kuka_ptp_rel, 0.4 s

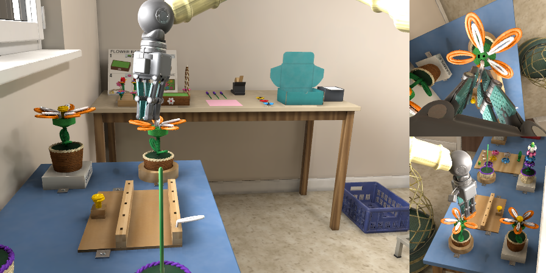R joints 127 48 40 103 115 58 150, 754 -298 182, 6 15 -99, -93 37 0, 11. Torso joints 627. Camera 516 585 377, 10 -96 -27, -99 -11 2

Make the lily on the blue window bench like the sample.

PTP_REL {A1 -0.08, A2 -0.51, A3 -0.61, A4 0.58, A5 -1.40, A6 -1.07, A7 1.15}
GRIP(0.0)
